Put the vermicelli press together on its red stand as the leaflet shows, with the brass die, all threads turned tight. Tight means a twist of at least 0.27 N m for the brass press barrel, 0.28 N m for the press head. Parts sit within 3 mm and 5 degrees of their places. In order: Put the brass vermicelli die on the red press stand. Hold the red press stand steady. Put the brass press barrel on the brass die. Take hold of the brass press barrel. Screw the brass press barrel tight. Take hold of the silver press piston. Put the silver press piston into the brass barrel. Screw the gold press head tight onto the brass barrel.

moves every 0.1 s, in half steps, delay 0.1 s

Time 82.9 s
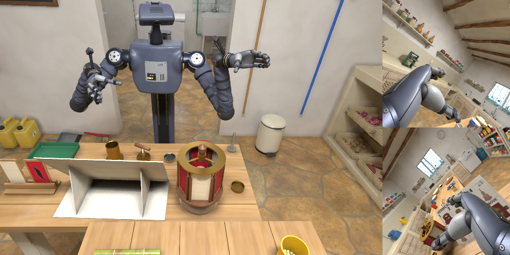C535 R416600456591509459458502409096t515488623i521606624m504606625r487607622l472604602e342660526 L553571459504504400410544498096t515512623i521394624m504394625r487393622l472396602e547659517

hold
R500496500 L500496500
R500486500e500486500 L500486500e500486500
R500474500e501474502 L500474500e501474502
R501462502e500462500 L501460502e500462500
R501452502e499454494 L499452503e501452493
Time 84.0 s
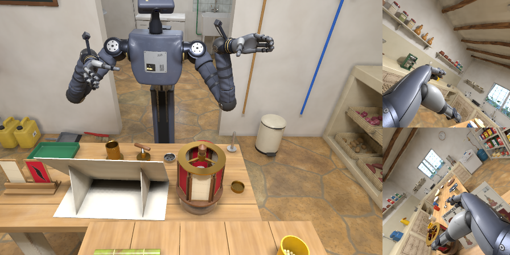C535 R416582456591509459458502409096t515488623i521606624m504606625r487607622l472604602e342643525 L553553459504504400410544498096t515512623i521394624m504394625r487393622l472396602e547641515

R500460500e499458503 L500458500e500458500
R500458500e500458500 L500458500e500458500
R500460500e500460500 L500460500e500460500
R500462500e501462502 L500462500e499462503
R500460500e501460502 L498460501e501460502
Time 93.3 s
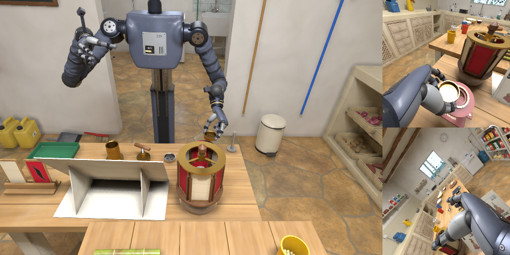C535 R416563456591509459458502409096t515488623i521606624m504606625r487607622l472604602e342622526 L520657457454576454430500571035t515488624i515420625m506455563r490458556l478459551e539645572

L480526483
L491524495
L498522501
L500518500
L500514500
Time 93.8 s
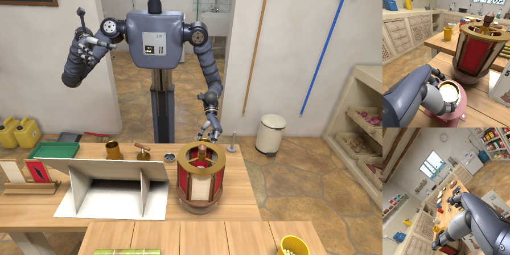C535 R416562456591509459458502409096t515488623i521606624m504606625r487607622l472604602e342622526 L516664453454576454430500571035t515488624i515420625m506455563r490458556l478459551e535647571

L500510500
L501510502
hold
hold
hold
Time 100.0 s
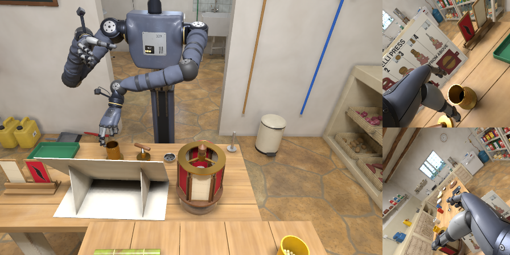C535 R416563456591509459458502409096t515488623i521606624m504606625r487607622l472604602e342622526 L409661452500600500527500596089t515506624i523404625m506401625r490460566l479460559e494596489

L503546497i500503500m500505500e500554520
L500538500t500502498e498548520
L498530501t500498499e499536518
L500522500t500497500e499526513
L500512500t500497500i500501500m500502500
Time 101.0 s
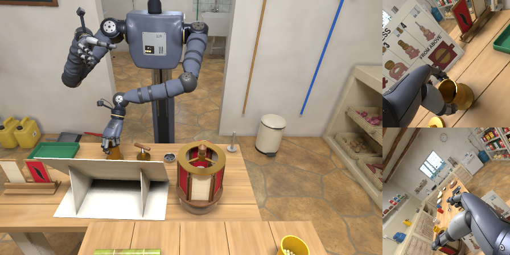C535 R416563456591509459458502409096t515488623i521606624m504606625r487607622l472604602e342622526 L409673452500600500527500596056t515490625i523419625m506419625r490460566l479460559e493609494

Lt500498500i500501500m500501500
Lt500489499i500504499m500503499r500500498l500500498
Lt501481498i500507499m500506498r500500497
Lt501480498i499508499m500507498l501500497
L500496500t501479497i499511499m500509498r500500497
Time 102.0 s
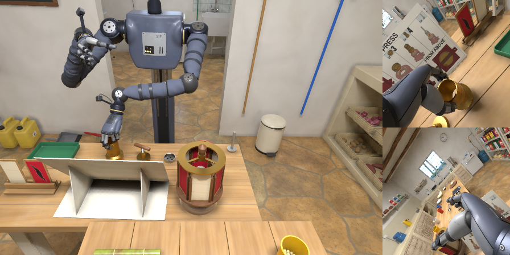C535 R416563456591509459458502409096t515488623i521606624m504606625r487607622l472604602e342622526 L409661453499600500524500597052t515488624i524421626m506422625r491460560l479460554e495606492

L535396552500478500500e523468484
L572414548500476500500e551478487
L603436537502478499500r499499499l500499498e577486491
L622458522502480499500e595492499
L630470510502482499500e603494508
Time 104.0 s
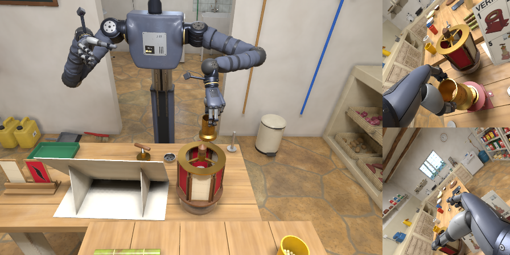C535 R417563456591509459458502409096t515488623i521606624m504606625r487607622l472604602e342622526 L523633454500600500476500597052t515488624i524421626m506422625r490458556l478458551e579585532

L510498498
hold
hold
hold
hold
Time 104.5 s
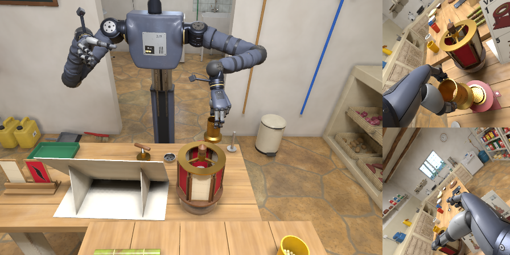C535 R416563456591509459458502409096t515488623i521606624m504606625r487607622l472604602e342622526 L525634454500600500475500597052t516489625i524421626m506422625r490457556l478458551e579585533

L497494503
hold
hold
hold
L480506498500500504500
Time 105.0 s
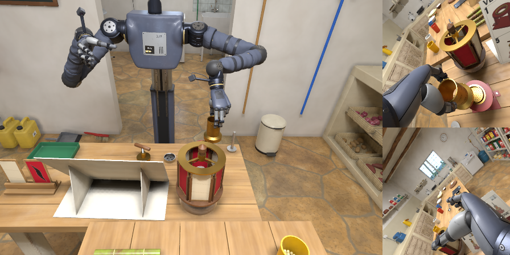C535 R416563456591509459458502409096t515488623i521606624m504606625r487607622l472604602e342622526 L525634454500600500475500597052t516489625i524421626m506422625r490457556l478458551e579585533

L461516495499500507500
L456524493
L465526493499500503500
L480528498
L494526502
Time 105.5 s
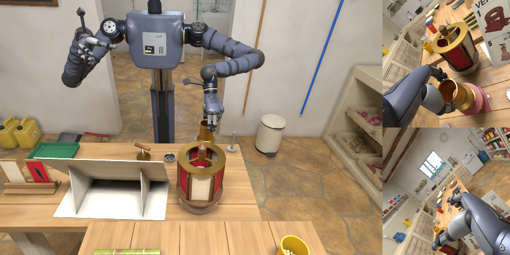C535 R416563456591509459458502409096t515488623i521606624m504606625r487607622l472604602e342622526 L516640452497600500475499597052t516489625i524421626m506423625r490457556l478458551e575590528

L501518502
L501512502
L498508501
L498506501
L498504501
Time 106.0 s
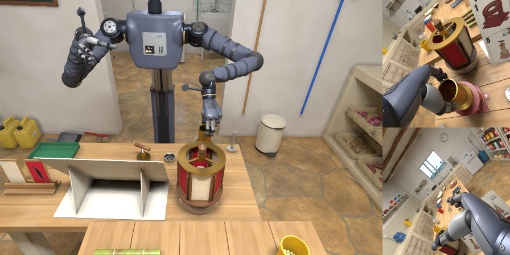C535 R417563456591509459458502409096t515488623i521606624m504606625r487607622l472604602e342622526 L516645452497600499475500597052t516489625i524421626m506423625r490457556l478458551e575592528

hold
hold
hold
L498498501501526497500e511484511
L498498501499554494500
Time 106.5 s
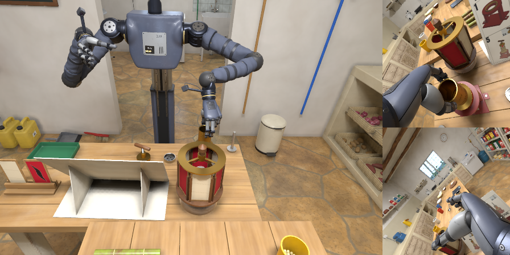C535 R416563456591509459458502409096t515488623i521606624m504606625r487607622l472604602e342622526 L516646452497600499477500597052t516489625i524421626m506423625r490457556l478458551e575591529

L499498503499574494500
L499498503499586498500e521458524
L499498503500586500500t499480497i498512498e515446509
L501498502500576500500e509454501
L501498502500568500500
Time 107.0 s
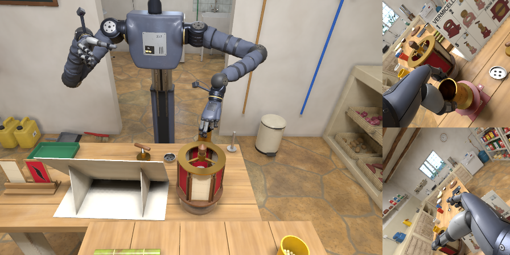C535 R416563456591509459458502409096t515488623i521606624m504606625r487607622l472604602e342622526 L516646452500600500546500589052t516488625i523420625m506422625r490457556l478458551e579581532

L503498503501568502500
L503498503501572502500
L503498501499574503500
L503498501498582501500
L503498501500596500500e462514442
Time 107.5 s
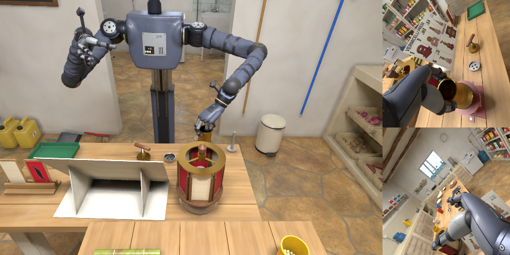C535 R416563456591509459458502409096t515488623i521606624m504606625r487607622l472604602e342622526 L516646452500600500590500543052t517487625i523419625m506422626r490457556l478458551e576583526

L503498501500604500500t498482497
L503498501500606500500
L503498503500608500500e432510422
L503498503502606499500
L504498500501592497500e434494437
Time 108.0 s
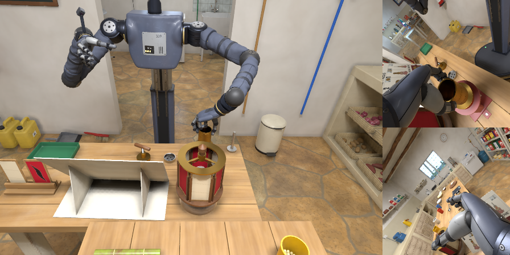C535 R416563456591509459458502409096t515488623i521606624m504606625r487607622l472604602e342622526 L515646452499600499587501451052t515487624i523419625m506421626r490457556l478458551e560586507

L504498500501574497500
L504498500501546497500
L504502500t499485498i499512499m501511498
L506502499501492497500t500493499i500506499m500505499
L506500499501472497500t501500500i500499500m500499500
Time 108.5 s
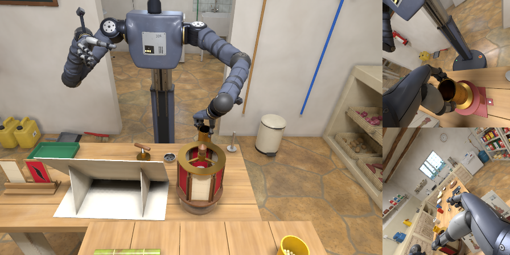C535 R416562456591509459458502409096t515488623i521606624m504606625r487607622l472604602e342622526 L515646452499600500558500418052t515487624i523419625m506421626r490457556l478458551e553585502

L506500499502442499500t501502500i500498500m500498500e540500533
L506502499500414500500t502503500i499497500m500498500
L505502502502398499500t501504500i499497500m500497500
L503498503502394499500t500507500i500493500m500493500r500501502l500501501e569494575
L503498503501394502500i500493500m500493499r500502506l501502505
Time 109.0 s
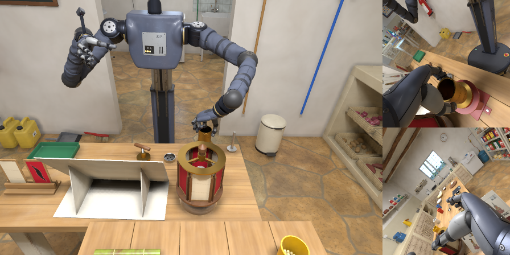C535 R416563456591509459458502409096t515488623i521606624m504606625r487607622l472604602e342622526 L516646452500600500596500472060t515491624i523414625m506416626r490457556l478458551e568585515

L501500502501394502500i501496500m500496499r500501505l500501504
L499500503501402502500t500501500i500501500r500501503l500501503e544478564
L499500503501414502500r500502504l500500502
L502500504501422502500i500502500
L500500504500428500500
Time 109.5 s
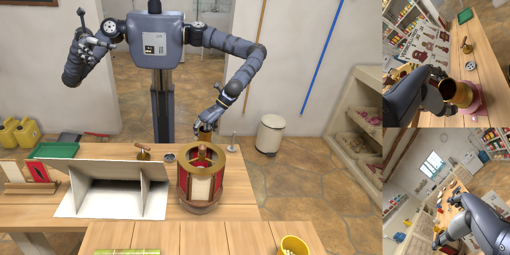C535 R416563456591509459458502409096t515488623i521606624m504606625r487607622l472604602e342622526 L516646452500600500583500556069t515495624i523411625m506411625r490460563l478460556e578580530

L499500503500432500500r500500502l500500502
L498500501500432500500
L500500500500428500500
L500500500500424500500r500499501l500500501
L500500500500420500500
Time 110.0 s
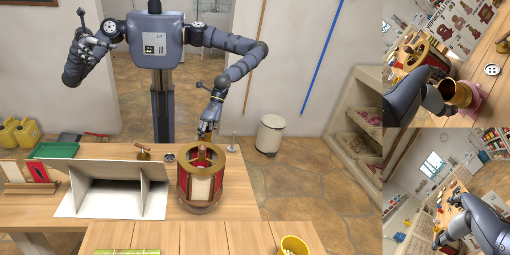C535 R416563456591509459458502409096t515488623i521606624m504606625r487607622l472604602e342622526 L516646453500600500532500595069t515495624i523411625m506411625r490460565l478460558e579581532

L500500500500410500500l501500501
L500500500500400500500
L499500498502394499500
L497500499502398499500l500501501e443528427
L498500501502414499500
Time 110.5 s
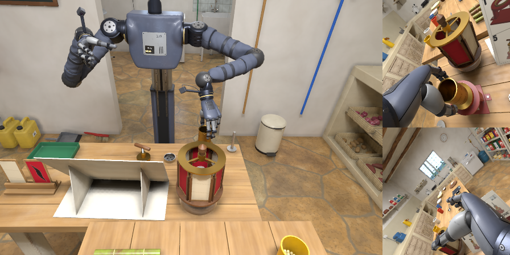C535 R416562456591509459458502409096t515488623i521606624m504606625r487607622l472604602e342622526 L516646453499600500448500585069t515495624i523411625m506411625r490460566l479460559e569589518

L499500503501434497500t500495500i500505500m500505500
L502502504504458498500t500488500i500512500m500512500
L501502502502480499500t500488500m500512500
L500500500502492499500t500496500i500501500m500501500l500500499
Lt501491500i500501500m500499500r500500498l500499498
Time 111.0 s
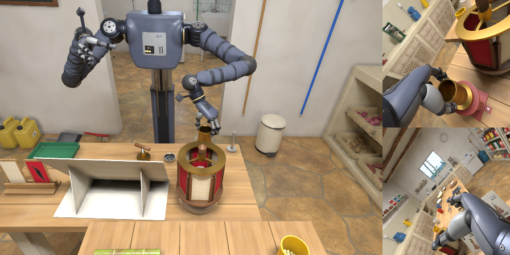C535 R416562456591509459458502409096t515488623i521606624m504606625r487607622l472604602e342622526 L516646453499600499417500556054t515489624i524420625m506421625r490460566l479461560e562592511

Lt502484499i499505500m500503499r500500497l501500497
Lt502482498i499507500m500506499l501499497
L502500499500506500500t502479497i499510499m500508499r500500497
L504500498500528500500i499511499m500508499r500500497l501500498
L504500498500554500500l500500498e538478534
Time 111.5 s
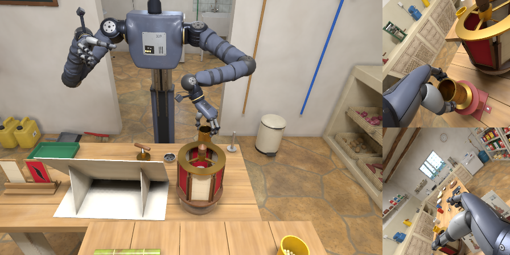C535 R416563456591509459458502409096t515488623i521606624m504606625r487607622l472604602e342622526 L516646453500600500419500558052t515487625i523419626m506420625r490460562l479460556e564591513

L504500498498580501500t501480497r500500497l500500498
L504500498498598501500l500500498
L502500499500606500500
L502500499498604501500t500479497r499499497l500499498e545466566
L502500499498594501500
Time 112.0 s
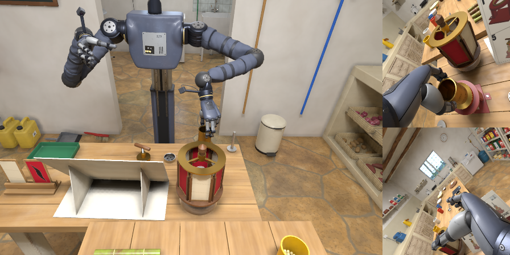C535 R416562456591509459458502409096t515488623i521606624m504606625r487607622l472604602e342622526 L516646453500600501485499599052t516487625i523420626m506421625r491460559l479460553e577584528

L502500499498586501500e520470531
L502500499498580501500t498480496r500499499l500499499
L502500499498574501500
L502500499499570503500
L502500499501570502500t499481497m500508498r500498499
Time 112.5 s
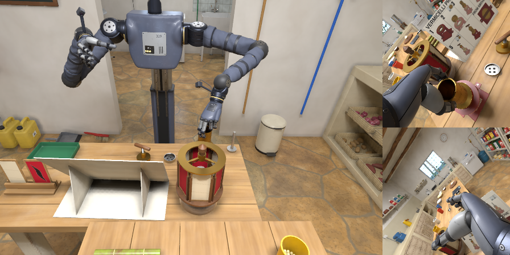C535 R416563456591509459458502409096t515488623i521606624m504606625r487607622l472604602e342622526 L516646452500600500556500583052t515486624i524419626m506420625r490458557l478458551e579579532

L502500499500570500500
L502500499498572501500e486504473
L502500499498580501500
L502500499500594500500
L502500499500602500500
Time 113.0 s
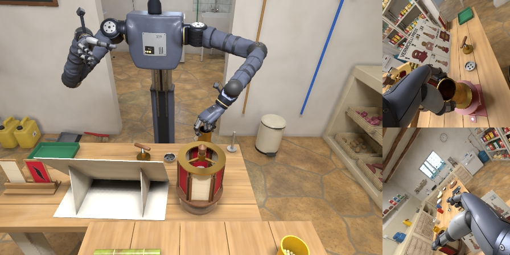C535 R416563456591509459458502409096t515488623i521606624m504606625r487607622l472604602e342622526 L516646452500600500596500529052t515486624i524418626m506419625r490457556l478458551e574582523

L500500500498606501500e442512425
L500500500500606500500
L500500500500606500500
L500500500500594500500e434498437
L500500500500576500500
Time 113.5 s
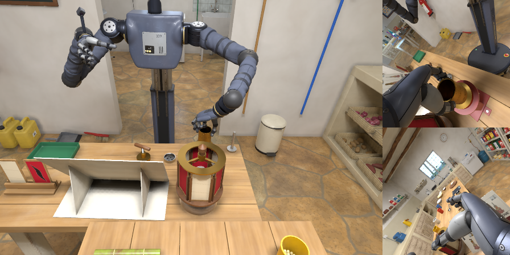C535 R416563456591509459458502409096t515488623i521606624m504606625r487607622l472604602e342622526 L516646452499600500579500438052t514486624i524419626m506419625r490457556l478458551e557584504

L503500501500550500500
L503500501500522500500
L503500501501496497500t500491499i500506499m500505499
L502500499501476497500t501500500i500500501m500501500
L502500499500448500500t501502500i500498500m500499500
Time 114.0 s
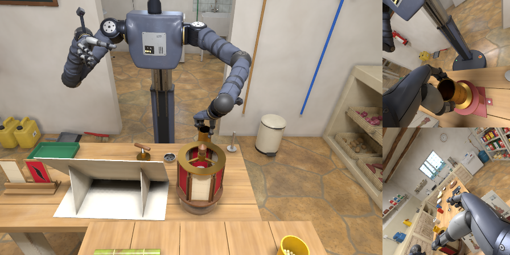C535 R416562456591509459458502409096t515488623i521606624m504606625r487607622l472604602e342622526 L516646452500600500560500420052t512486624i524419626m506419625r490457556l478458551e554584502

L502500499500418500500t502503500i499497500m500498500e559496551
L503500501500400500500t501504500i499497500m500497500
L503498501500394500500t501508500i500493500m500493500r500501502l500501501
L503498501499392503500m500493500r500500504l500501504
L500498500499392503500i500498499m500496500r500501504l500501503e559482577
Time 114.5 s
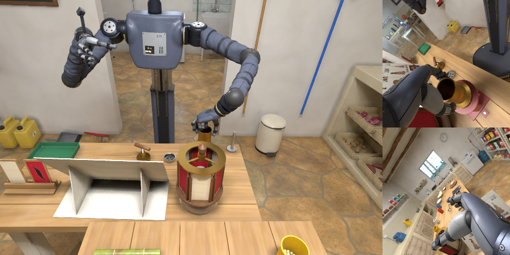C535 R417563456591509459458502409096t515488623i521606624m504606625r487607622l472604602e342622526 L517647452501600500599499487066t514493624i523412626m506412625r490457557l478459552e570583518

L498498501499400503500t501501500m501500500r500503504l501501505
L496496502499414503500m500501500r500503504l500500503
L499500503501424502500m500501500r500502504l500500503
L500500500501428502500r500500502l500500502
L498500501498432501500r500500502
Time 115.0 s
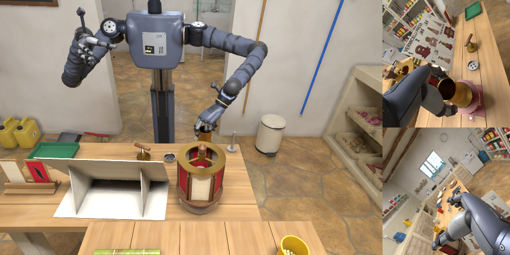C535 R416563456591509459458502409096t515488623i521606624m504606625r487607622l472604602e342622526 L517647452500600501577499564069t515495624i523411625m506411625r490460563l478460557e579578530

L497498503498434501500r500500502
L499498503500434500500l501501501
L500500500500430500500
L499500498500426500500
L499500498500416500500
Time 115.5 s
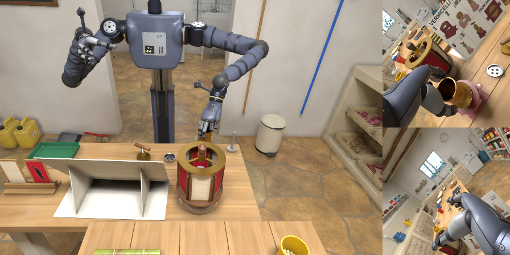C535 R416562456591509459458502409096t515488623i521606624m504606625r487607622l472604602e342622526 L516647453500600500525500597069t515495624i523411625m506411625r490460566l479461559e579580531

L500500500500404500500
L498500501500396500500e457524436
L498500501502394499500
L499500498502406499500
L500502500502422499500t500498500i500501500m500501500
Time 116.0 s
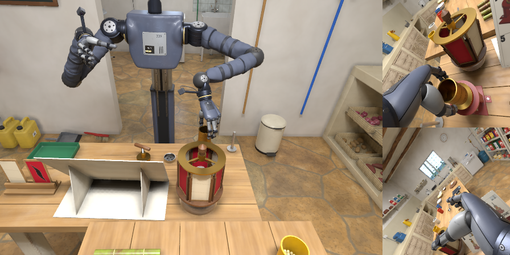C535 R416562456591509459458502409096t515488623i521606624m504606625r487607622l472604602e342622526 L516646453499600499440500580069t515495624i523411625m506411625r490460566l479461559e568587516

L501500502503446497500t500490500i500510500m500509500e464510461
L499500503504470498500t500488500i500512500m500512500
L500500500502488499500t500498500i500501500m500501500r500499500
L500500500t501495500i500498500m500498499r500499499
Lt502488499i500502500m500500499r500500498l500500498
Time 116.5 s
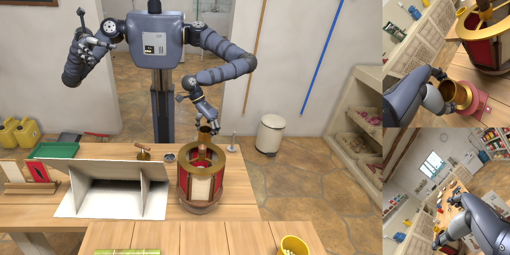C535 R416562456591509459458502409096t515488623i521606624m504606625r487607622l472604602e342622526 L516646453500600500417500555057t514490624i523418625m506418626r490460566l479461559e562588510

Lt502481498i500507500m500507499r500500497
Lm500506499r500500497l501500497
L504500498500508500500t502479497i499508499m500506499r500500497
L504500498500530500500t502477497i499509499m500507499r500500497l501499498
L504500498500556500500t502477496r500500497l500500498
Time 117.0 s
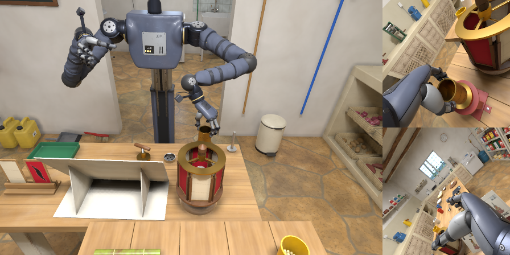C535 R416562456591509459458502409096t515488623i521606624m504606625r487607622l472604602e342622526 L516646453500600500419500559052t515487624i523419625m506420625r490460562l479461556e564588512

L504500498498582501500t502472494i499514498m500511498r500500497l500500498
L506500498498598501500l500500498e558470569
L503500497498604501500r500499498l500499498
L503500497498604501500t500473494l500499498
L501500497498596501500
